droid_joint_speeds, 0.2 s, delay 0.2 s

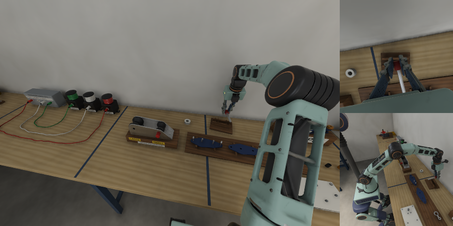R joints 18 45 22 68 -20 58 -1, 698 -76 112, 21 -4 -98, 10 -99 6, 20. Torso joints 269. Base. Camera 4 152 616, 76 15 -64, 20 -98 0

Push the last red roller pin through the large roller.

[0.00, -0.23, 0.19, 0.22, -0.02, 0.16, -0.49, 0.99, 0.000, 0.000, 0.000, 0.00]
